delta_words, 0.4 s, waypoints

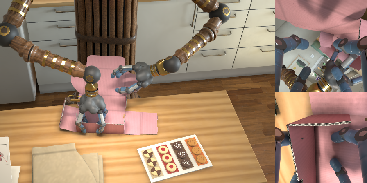R -147 1490 1223, 0 97 -25, 72 17 67, 73, tips 0 -49 178, 43 -2 176, -1 44 176, -47 -1 178. L -27 1369 1406, -88 47 0, 47 88 -1, 79, tips 0 49 179, 49 0 178, -1 -49 179, -49 -1 178. Base. Camera 2365, 3 71 70, 100 -5 0

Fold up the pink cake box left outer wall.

R left 1 down 8 tipnear 1 open 5t500500501i504502502m501504503r500501500 L left 6 down 28 away 12 tipaway 0 open 1t500500500i500500500m500499501r500500501 B500500500
